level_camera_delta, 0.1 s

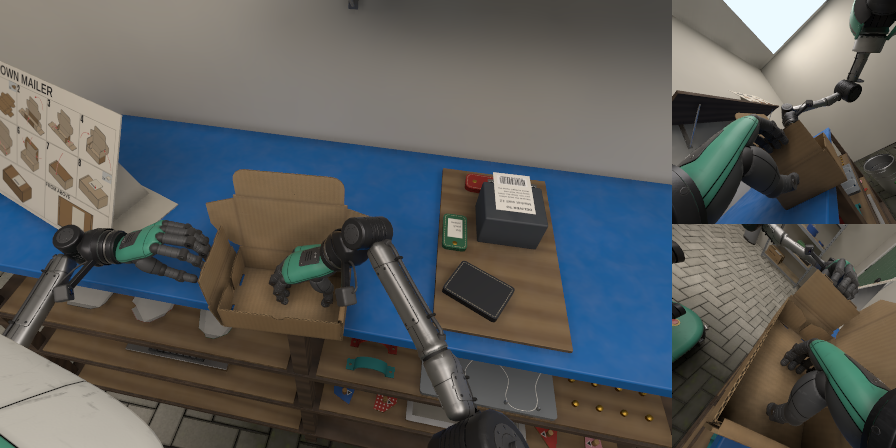R -59 697 436, -1 100 2, -99 -1 15, 61, tips 14 8 124, 21 83 125, 4 84 125, -13 84 121, -28 87 109. L -245 622 449, 84 54 -11, -54 84 6, 47, tips 15 -16 124, 21 -78 125, 4 -79 126, -12 -78 122, -27 -80 109. Base. Camera 1513, 0 74 67, 100 0 0

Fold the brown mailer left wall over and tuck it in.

R501514499499500500498t500502500i500501500m500499500r500500500l500499500 L539502496500504502506t500503500i500497500m500497500r500497500l500497500 B500500500
